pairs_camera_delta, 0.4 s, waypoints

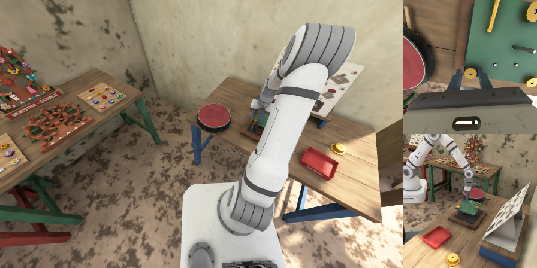R 327 -90 818, 0 59 81, 94 27 -20, 36. Base. Camera 740, 0 -58 -81

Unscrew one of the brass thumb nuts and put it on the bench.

position x=+0 y=-6 z=+5 rotation rx=+0.1 ry=-0.2 rz=-0.1 grip=-1 | base forward=+0 left=+0 turn_left=+0.0
